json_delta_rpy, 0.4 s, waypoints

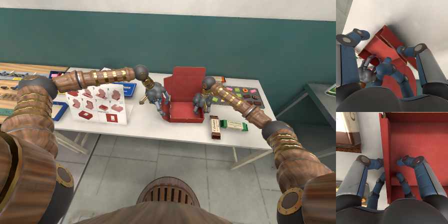R 714 -191 871, 1 -1 -100, 66 75 0, 44, tips 0 -32 178, 32 0 179, 0 32 179, -31 0 179. L 656 88 995, 5 -39 -92, -9 92 -39, 29, tips 0 33 180, 89 0 179, 0 -15 179, 26 0 113. Base. Head 5 55. Camera 107 8 1684, 57 5 -82, 9 -100 0

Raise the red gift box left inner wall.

{"right": {"position": {"x": -4.1, "y": -0.2, "z": -15.6}, "rotation": {"roll": -1.6, "pitch": 0.6, "yaw": 0.2}, "grip": 0.28, "thumb": {"thumb_x": 0.0, "thumb_y": 0.0, "thumb_z": 1.0}, "index": {"index_x": 20.2, "index_y": -5.9, "index_z": 6.5}, "middle": {"middle_x": -2.1, "middle_y": 11.1, "middle_z": 4.0}, "ring": {"ring_x": 0.2, "ring_y": 1.0, "ring_z": 0.0}}, "left": {"position": {"x": -7.3, "y": 19.7, "z": 14.4}, "rotation": {"roll": -2.1, "pitch": -0.1, "yaw": 2.0}, "grip": 0.14, "thumb": {"thumb_x": 0.0, "thumb_y": -0.5, "thumb_z": -0.2}, "index": {"index_x": 0.3, "index_y": 0.0, "index_z": 0.0}, "middle": {"middle_x": 0.0, "middle_y": 0.1, "middle_z": 0.0}, "ring": {"ring_x": 0.5, "ring_y": -0.4, "ring_z": -0.2}}, "head": {"pan": -0.1, "tilt": 0.0}}
